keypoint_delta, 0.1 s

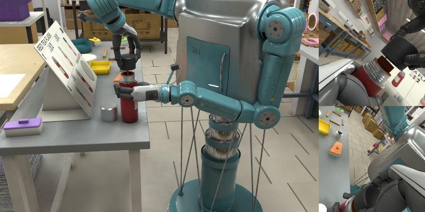R -106 321 1009, 0 100 1, 58 0 82, 44, tips 14 16 124, 21 75 125, 3 76 125. L -127 418 1028, -78 1 63, 63 0 78, 18, tips 15 -32 123, 21 -71 123, 4 -59 123. Base. Camera 537, 0 43 90, 100 0 0

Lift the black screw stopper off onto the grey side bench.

R493491526504500516495500485t502534491i499478494m501487496 L500500500491501489509501512t501478493i499506500m500509497
